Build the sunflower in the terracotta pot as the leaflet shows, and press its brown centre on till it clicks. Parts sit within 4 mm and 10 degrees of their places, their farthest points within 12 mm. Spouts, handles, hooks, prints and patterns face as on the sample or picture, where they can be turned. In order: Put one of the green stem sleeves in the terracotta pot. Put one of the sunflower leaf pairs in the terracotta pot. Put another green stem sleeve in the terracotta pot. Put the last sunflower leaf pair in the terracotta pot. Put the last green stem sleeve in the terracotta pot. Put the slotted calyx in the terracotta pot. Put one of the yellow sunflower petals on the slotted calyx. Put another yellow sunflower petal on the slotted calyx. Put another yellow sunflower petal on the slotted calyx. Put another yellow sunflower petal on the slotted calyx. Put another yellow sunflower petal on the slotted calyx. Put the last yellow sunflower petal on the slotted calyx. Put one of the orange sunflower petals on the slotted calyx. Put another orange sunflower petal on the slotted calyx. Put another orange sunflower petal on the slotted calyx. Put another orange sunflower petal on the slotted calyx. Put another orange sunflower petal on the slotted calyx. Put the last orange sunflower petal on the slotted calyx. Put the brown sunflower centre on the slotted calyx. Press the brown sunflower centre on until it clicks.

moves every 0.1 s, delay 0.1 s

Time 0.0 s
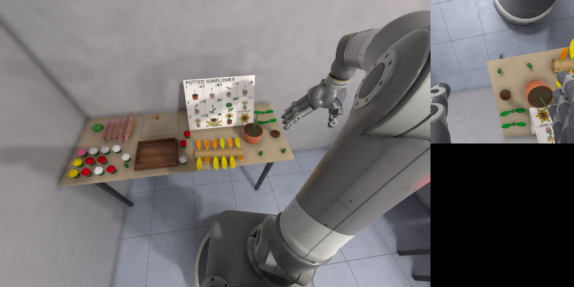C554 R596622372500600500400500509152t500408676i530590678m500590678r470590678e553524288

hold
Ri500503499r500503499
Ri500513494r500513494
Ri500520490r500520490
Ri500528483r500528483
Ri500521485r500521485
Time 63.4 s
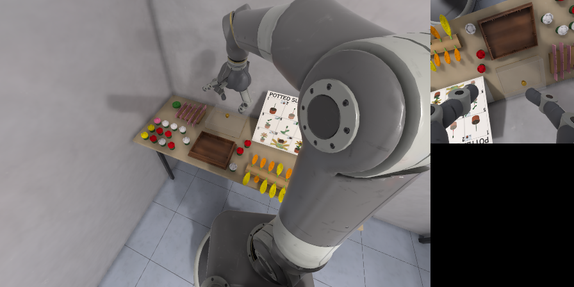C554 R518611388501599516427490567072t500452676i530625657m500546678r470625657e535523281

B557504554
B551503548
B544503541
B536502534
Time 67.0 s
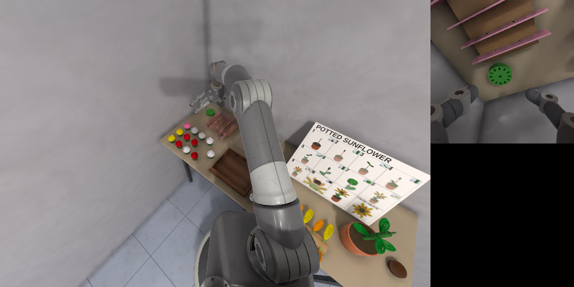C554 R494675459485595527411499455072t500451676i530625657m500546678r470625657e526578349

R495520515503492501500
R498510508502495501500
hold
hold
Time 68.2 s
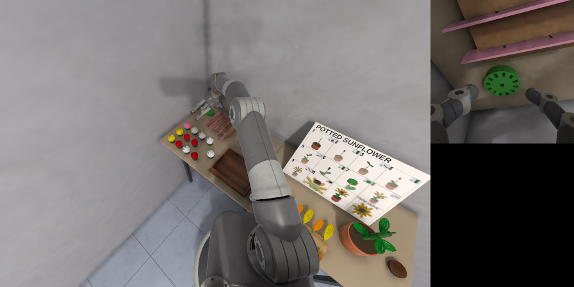C554 R491692466480594528418500443072t500451676i530625657m500546678r470625657e526596356

R501507500
hold
hold
Rt500504500m500496500
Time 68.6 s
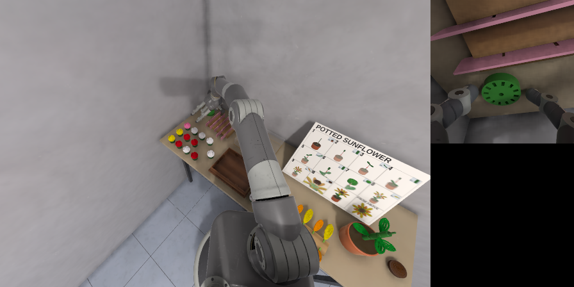C554 R491696466481594528418500443072t500451676i530625657m500546678r470625657e526598356

Rt500505500m500495500
Rt500505500
Rt500505500m500495500
Rt500505500m500495500
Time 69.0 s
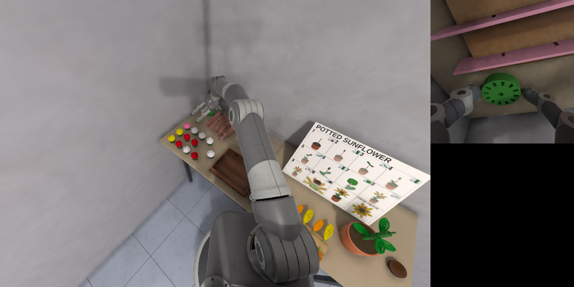C554 R491696466481594528418500443063t500456676i530625657m500542678r470625657e526598356

Rt500503500i500499501r500499501
Rt500506499i500494505m500492499r500496504
Rt500508499i500493506m500488498r500493506
R500498500i500492506r500491507
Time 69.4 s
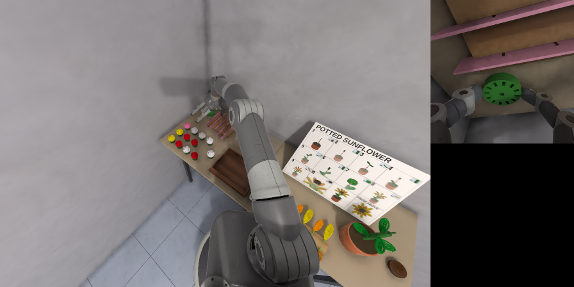C554 R491696466481594528418500443056t500459676i530621660m500538678r470623659e526598356

R500490500t500509499i500492506m500488498r500490507
R501480498i500492506r500494505e498484496
R508470491500501500500t500507499i500492505m500489498r500498501e501466490
R515466482500503500500t500506499i500492505m500490498
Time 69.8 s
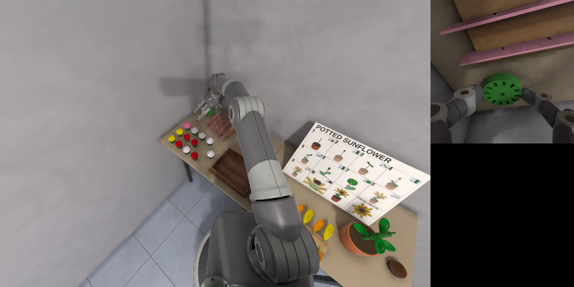C554 R492690465481594528418500443055t500460676i530612667m500538678r470608670e526595355

R522468473500505500500t500505499i500492505m500492499r500499500
R527474467499505500500i500492505m500493499r500496502
R530479463499506500500t500504499
R532483462499507500500i500497501r500496502
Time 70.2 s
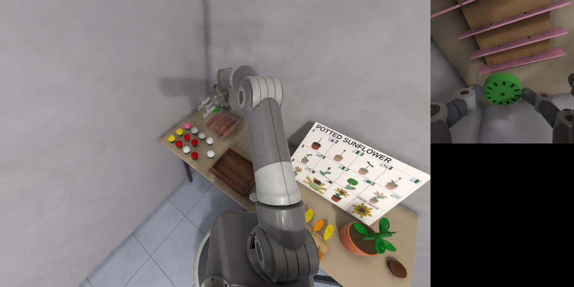C554 R502677453482594530414500449055t500460676i530602673m500538678r470606671e531571347

R533486460499507499500i500500499
R533488460499507500500t500505499i500501499m500492498r500497501
R533490460499507500500t500506499i500501500m500491498r500497502
R534491460499508500500i500498501r500496502
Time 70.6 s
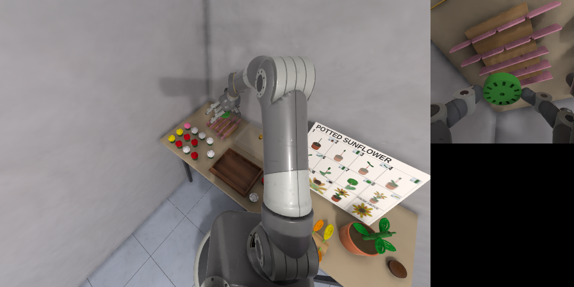C554 R517671436486594532409500459055t500459676i530601673m500538678r470602673e538552335

R533493460499508500500i500496502r500496502
R534493460499508499500i500495502r500496502
R534494460499508499500r500497501
R534494460499509500500r500497501
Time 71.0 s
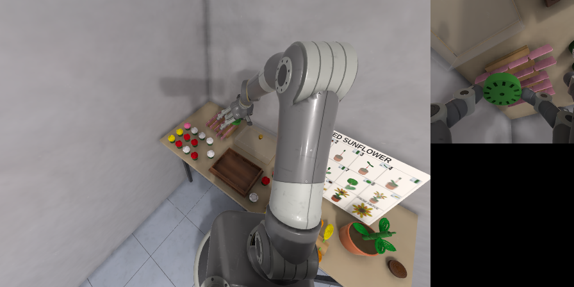C554 R532668418490594534404500471055t500459676i530597675m500538678r470598675e543540322

R534495460499509500500
R534495461499509500500e503484472
R534495461499510500500e502485472
R534495460499511500500
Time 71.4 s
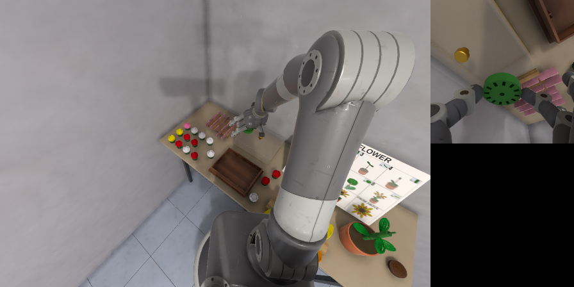C554 R547665401494594535401500484055t500459676i530596675m500538678r470595676e546532308

R535495460499512500500
R535495461499513499500
R535495462499514499500
R535494462499515500500
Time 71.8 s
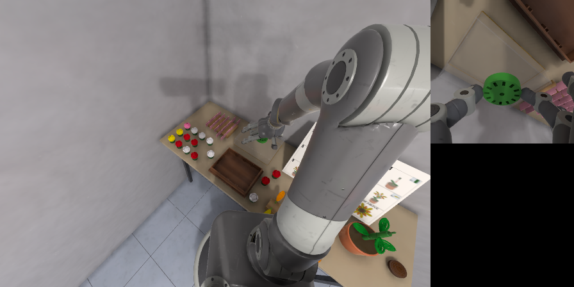C554 R563663383501594535400500503055t500459676i530596675m500538678r470595676e548526295

R536493461499515500500
R535493461499516500500
R534492462500517499500
R535491462500517499500
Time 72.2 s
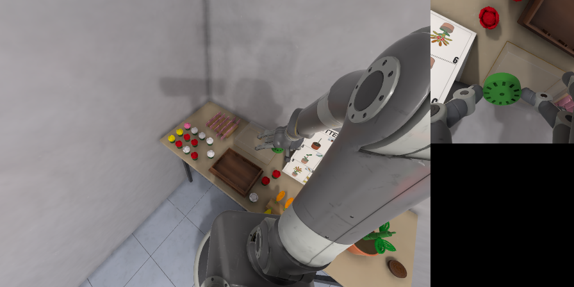C554 R579660366509594534404499527055t500459676i530596675m500538678r470595676e548523283

R535490462499516500500
R535490462499515500500
R534490462499514499500
R534489461499514499500
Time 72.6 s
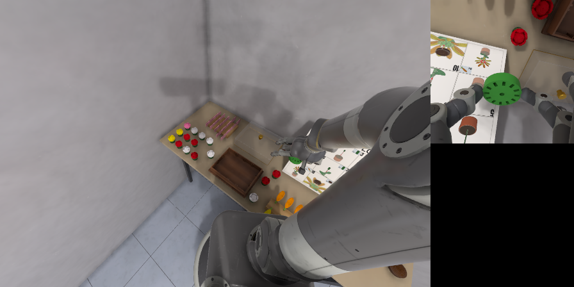C554 R594656349516594531413499549055t500459676i530596675m500538678r470595676e548521269

R534488461499513500500
R534488461499513500500
R534488460499512499500
R533488460499512499500
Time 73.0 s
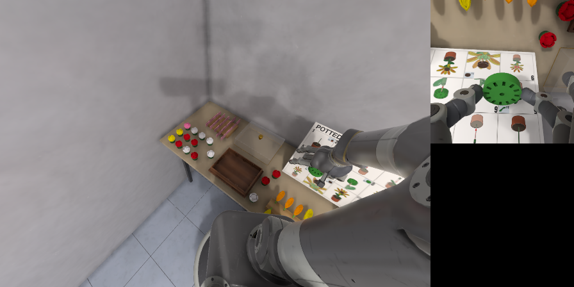C554 R607651334521594527422499563055t500459676i530596675m500538678r470595676e546521258

R533488460499511499500
R534488460499511499500
R534488460499511500500
R534489460499511500500
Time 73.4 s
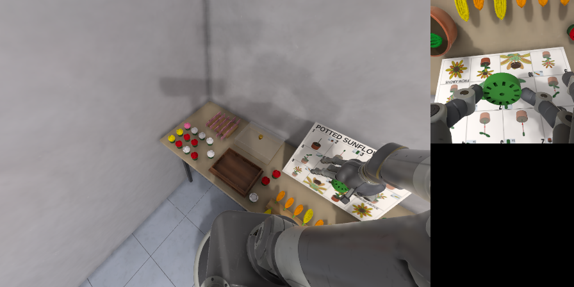C554 R621646316526594524434499575055t500459676i530596675m500538678r470595676e543521250

R534489460499510499500
R534489460498510499500
R533490460499510499500
R531493463499510499500
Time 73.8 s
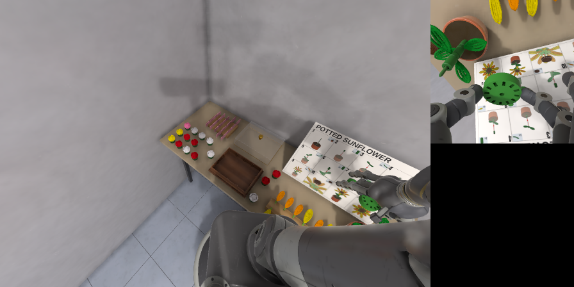C554 R637641296529594518448499586055t500459676i530596675m500538678r470595676e542522248

R525497470499508500500
R517501479499506500500
R509502489
hold
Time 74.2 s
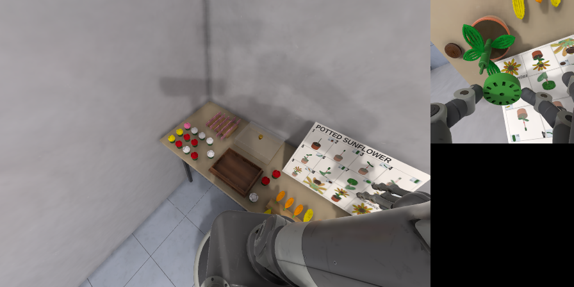C554 R646641284531594515458499591055t500459676i530596675m500538678r470595676e545521252

R501500500
hold
R500500499
R500501491
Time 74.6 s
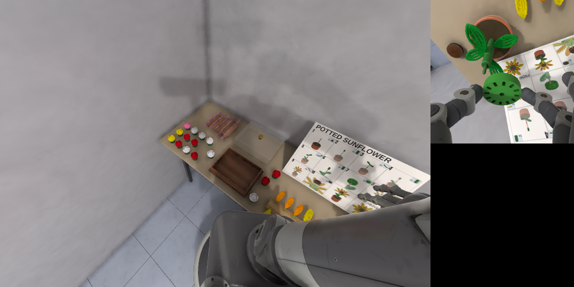C554 R647641284531594514458500591055t500459676i530596675m500538678r470595676e546521252

R500503481
R500506479
R500508484
R500509492
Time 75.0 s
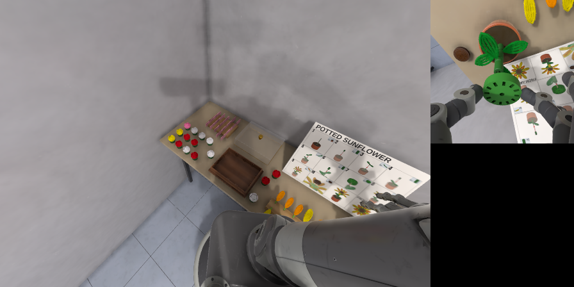C554 R647643277531594515458500591055t500459676i530596675m500538678r470595676e546521251

R500509497
R500509499
R500510500
R500511500
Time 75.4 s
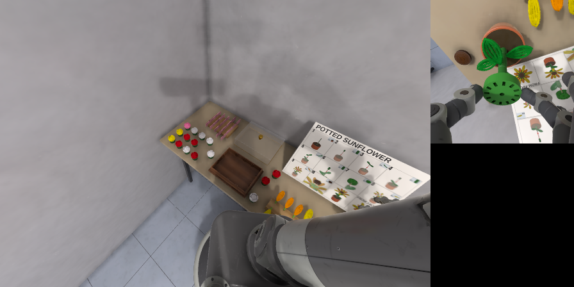C554 R647646276531594515458500591055t500459676i530596675m500538678r470595676e548521254

R500510501
R500506500
hold
hold
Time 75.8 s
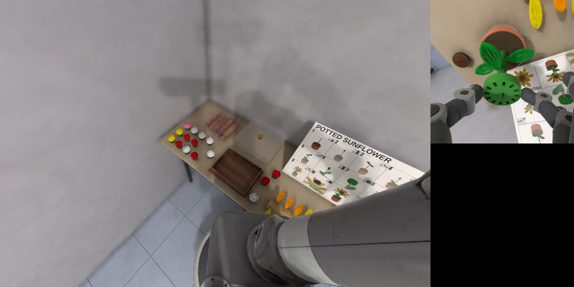C554 R647650276531594514458500591055t500459676i530596675m500538678r470595676e551521258

hold
Rt500499502i500503499m500498501r500504498
Rt500481506i500512494m500517505r500513493
Rt500461504i500520488m500539504r500520488
Rt500455499i500520487m500546499r500522486
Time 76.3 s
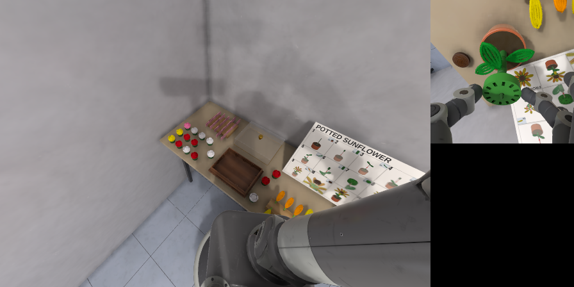C554 R647650276531594514458500591058t500458677i530598674m500539679r470597675e551521258

Rt500465495i500516489m500531496r500518488
Ri500510492m500518496
Rt500491497m500508498r500504496
hold
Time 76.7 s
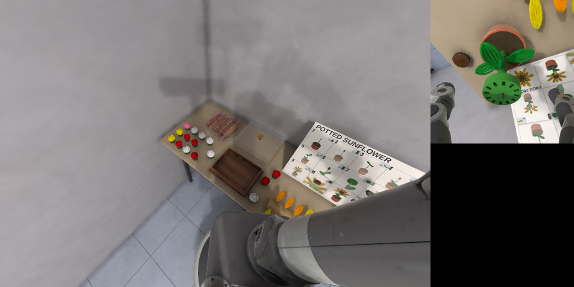C554 R647650276531594514458500591151t500412678i530622659m500586679r470624658e551521258

R500499500t500501499m500498499
R500490500t500510499m500489499
R500478501t500510499m500489499
R494467506500498501500t500510499m500489499
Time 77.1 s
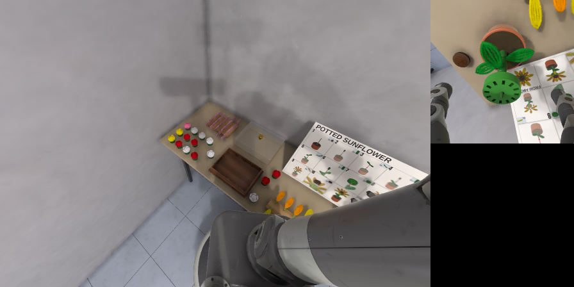C554 R647648276531594514458500591149t500413677i530624657m500585679r470619662e549521256

R488462514500496502500t500508500m500488500
R482463523499494504500t500508500m500488500
R476467529499491505500t500507500m500487500e481503489
R474468531499490505500t500507499m500488500e482501498
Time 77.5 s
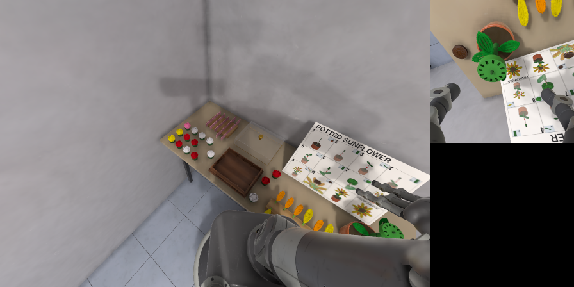C554 R642633281528595516453499588122t500424676i530624657m500569678r470619662e539523243

R474469530499491505500t500507499m500488500e483500506
R479474525500493505500t500508499m500487500e486500512
R485481519500495504500t500508500m500488499e490499515
R488485516500495503500t500509500m500488494e491499516
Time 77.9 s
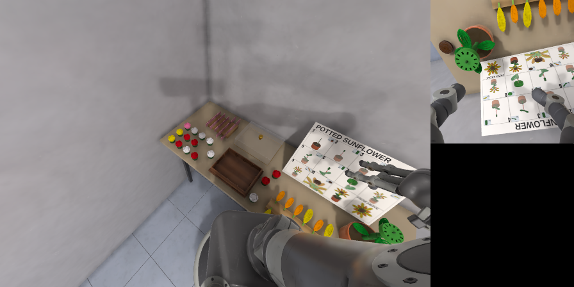C554 R631620293520596517442498582099t500432676i530624657m500554678r470619662e531523244

R488486514500495503500t500510500m500488488e490499518
R489487512500497503500t500510500m500487484e489499521
R492490510500498502500t500510500m500489488e491499521
R494493509500498502500t500510499m500490494
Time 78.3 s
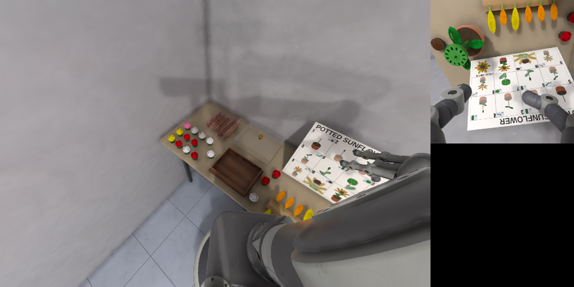C554 R627614299516597517438496578075t500441676i530624657m500539669r470619662e526523252

R495496507500498502500t500512492m500490498
Rt500512488m500488500
Rt500512484m500488500
Rt500511488m500495500
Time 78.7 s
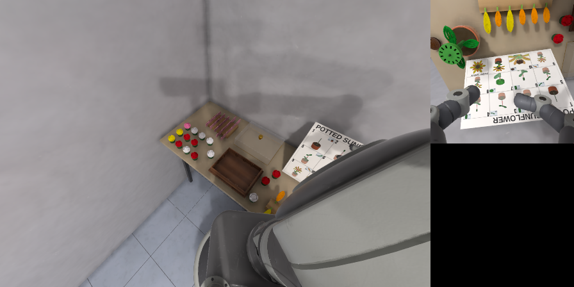C554 R624611302514598517436495576044t500457670i530624657m500524660r470619662e525523255

Rt500509493m500495499
Rt500507498m500497500
Rt500505500m500497500
Rt500505501
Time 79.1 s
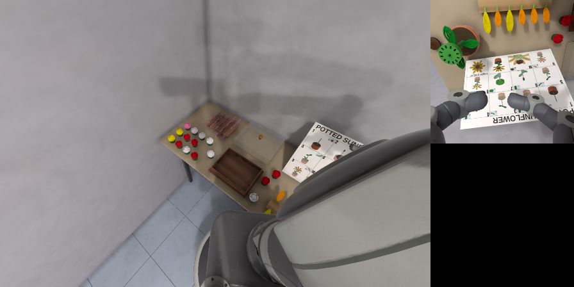C554 R624611302513598518436495576025t500469657i530624657m500517660r470619662e525523255

Rt500512501
Rt500503500m500498499r500505496 B497500498
R500499500t500503500m500499500r500505495 B488500490
R500499499t500505500 B475501478
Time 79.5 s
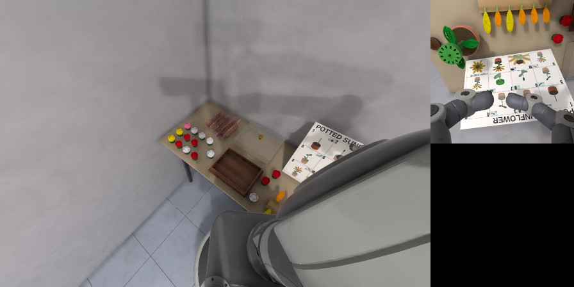C554 R624611302513598518436495577015t500477658i530624657m500515660r470620661e525523254

Rt500505500m500501500 B461501467
Rt500505499 B451502460
R500500498t500501499i500499501m500498499r500504496 B444502453
Rt500502500i500501500m500500501r500505495 B440503450
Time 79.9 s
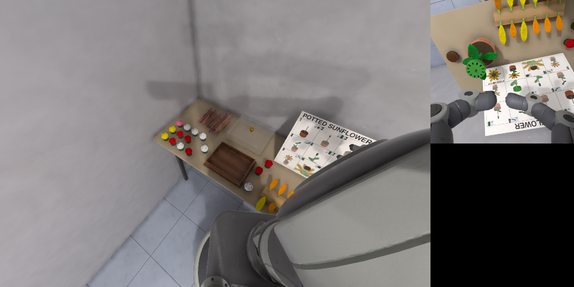C554 R624611302513598517436495577011t500481658i530624657m500515660r470619662e525523255

Rt500501499i500500501m500498499r500505495 B441503450
Rt500501500i500500499m500501500r500505496 B445502454
Rt500501500m500501500 B453502461
Ri500501499r500505496 B462501468
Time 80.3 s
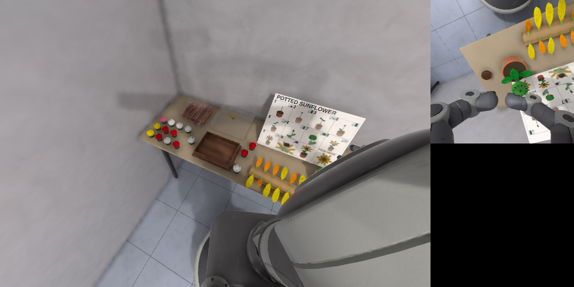C554 R624611302513597518436495576008t500482657i530623658m500514659r470619662e525523255

Rr500504496 B475501480
R500500502r500502498 B489500492
hold
R500500503
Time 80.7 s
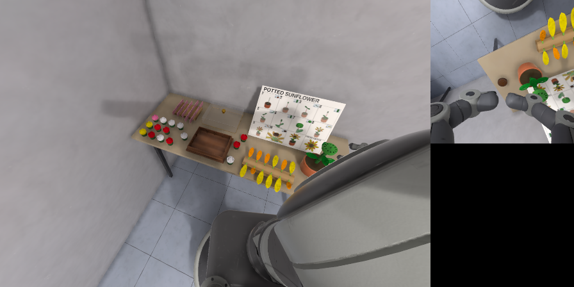C554 R624611302513597518436495576009t500483658i530625657m500515660r470624658e525523255

hold
hold
hold
hold
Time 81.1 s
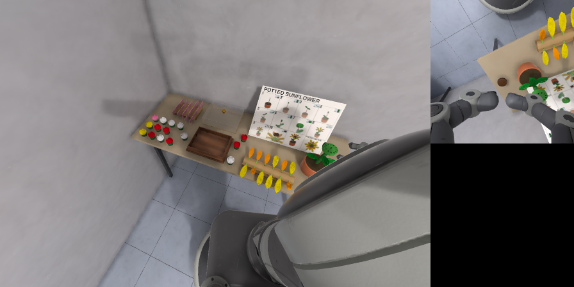C554 R624611302513598518436495577009t500483658i530624657m500515660r470624657e525523255

R497508506500499501500
R493518513499497502500
R489529520499495502500
R486535523499494502500
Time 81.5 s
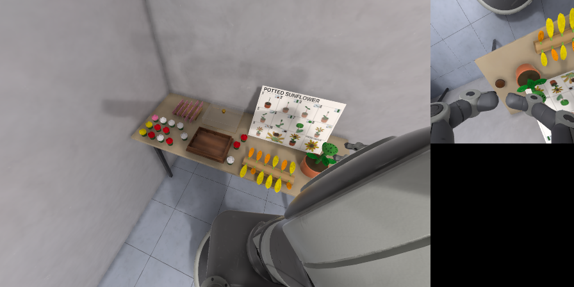C554 R623615305511598517434494575009t500483658i530624657m500515660r470624657e527522255

R485538525499493503500
R484539526499493503500
R485540526499493503500
R484540525499492504500
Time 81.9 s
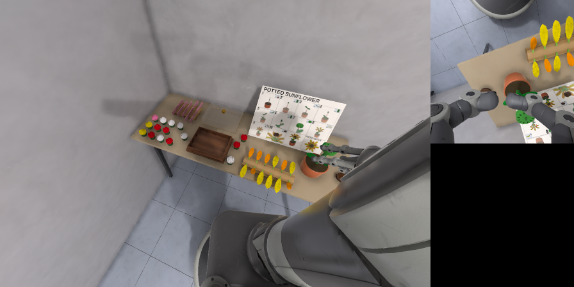C554 R616631316506599516427493568009t500483658i530624657m500515660r470624657e535521259

R484541526499492504500
R484541526499492503500
R484540526499492503500
R484538527498492503500
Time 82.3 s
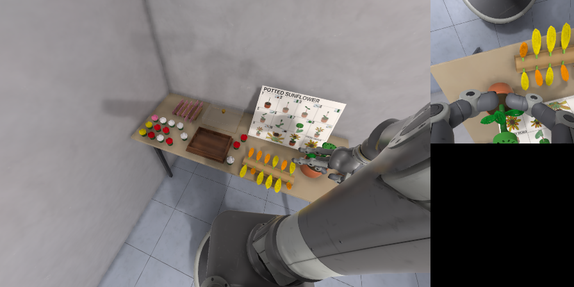C554 R609649327498599513420491560009t500483658i530624657m500515660r470624657e549521268

R484538528498492503500
R483538528498492503500
R484537526499493503500
R486535524499493503500e531516529
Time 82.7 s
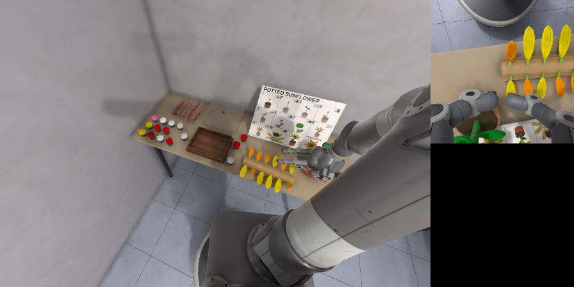C554 R601667339492599508414489550009t500483658i530624657m500515660r470624657e564525282

R490529516499495502500e525514523
R495521508500497501500
R498511503
hold
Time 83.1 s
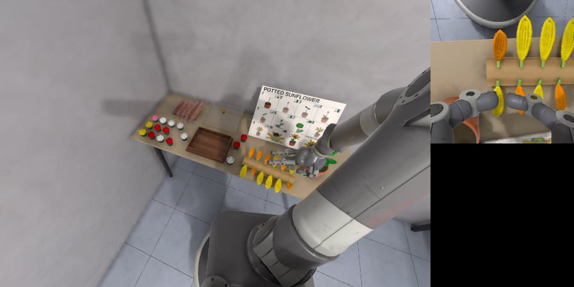C554 R596680346488599505411487543009t500483658i530624657m500515660r470624657e575531293

hold
R500499500500500500500
hold
R500502500
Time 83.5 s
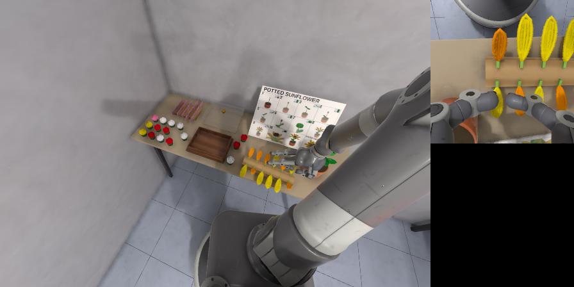C554 R596680346488599506411487543009t500483658i530624657m500515660r470624657e576531293

R501511500
R502520500
R502523501
R501520501
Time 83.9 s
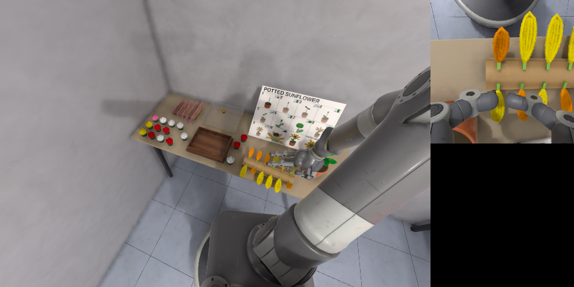C554 R597685346488599506411487543009t500483658i530624657m500515660r470624657e579534296

R500516500
R500512500
R500506500
hold
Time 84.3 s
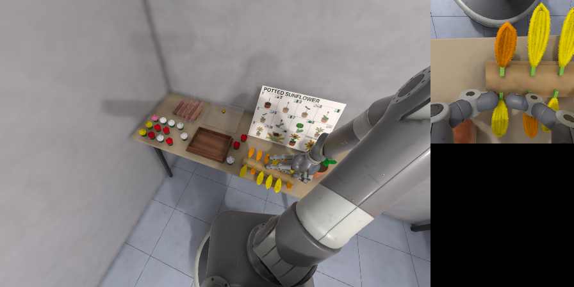C554 R597693347488599506411487543009t500483658i530624657m500515660r470624657e583538300

hold
hold
Rt500504500m500496500
R500501500t500505500m500495500
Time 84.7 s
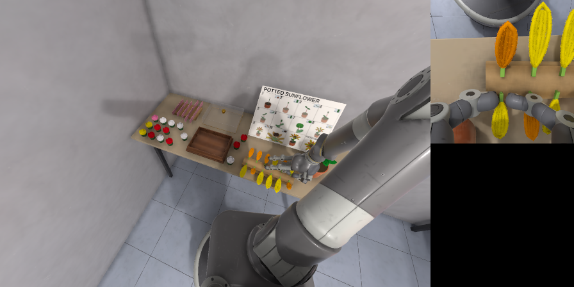C554 R597693347488599506411487543009t500483658i530624657m500515660r470624657e583538301

hold
R500501500t500504500m500495500
R500501500t500504500m500496500
R500502500t500499500m500499500
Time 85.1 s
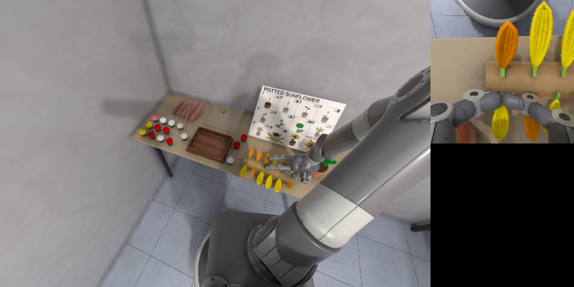C554 R597693347488599506411487543000t500487658i530624657m500510660r470624657e584538301

Rt500500499i500496503m500497498r500496503
R500500500i500494505r500493506
R500493500i500494505r500492506
R500484500t500502499i500495504r500493506
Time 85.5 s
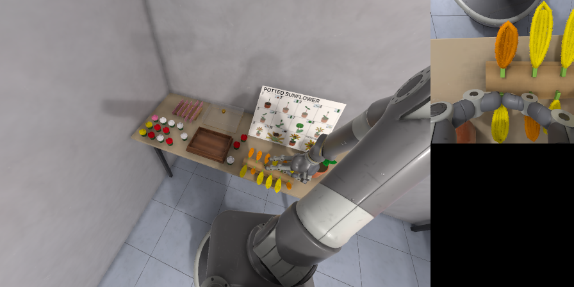C554 R597693347488599506411487543000t500487658i530620660m500509660r470620661e584538301

R500475500i500494504r500493505
R500470501i500494504
R502462505500502500500
R504456510499505499500
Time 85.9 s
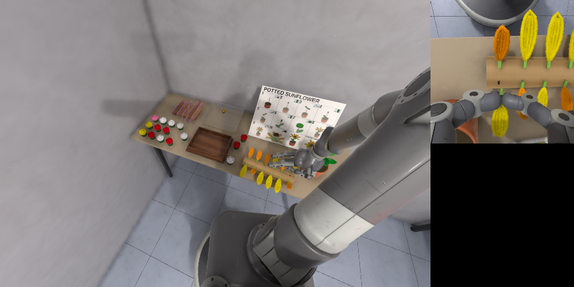C554 R597681347488599506411487543000t500487658i530614665m500509660r470612667e578533295

R507454514499507499500i500498502r500499501
R511456518499508499500
R517458519499509499500
R521459518499509499500
